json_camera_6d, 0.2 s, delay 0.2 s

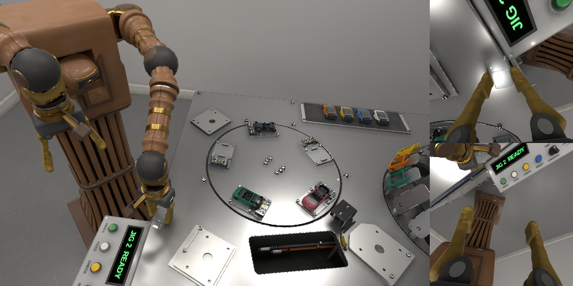R -312 24 629, -3 71 70, -80 41 -45, 100. L -153 202 799, -3 71 70, -90 -33 29, 35. Camera 726, 3 -71 -70
{"right": {"position": [-0.312, 0.024, 0.629], "rotation": [0.605, 0.575, -0.551, -0.796, 0.406, -0.450], "gripper": 0.100}, "left": {"position": [-0.153, 0.202, 0.799], "rotation": [-0.431, 0.626, -0.649, -0.902, -0.325, 0.285], "gripper": 0.035}}

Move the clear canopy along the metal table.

{"right": {"position": [-0.312, 0.024, 0.629], "rotation": [0.605, 0.574, -0.552, -0.796, 0.406, -0.449], "gripper": 0.100}, "left": {"position": [-0.151, 0.175, 0.773], "rotation": [-0.268, 0.672, -0.690, -0.963, -0.214, 0.166], "gripper": 0.029}}
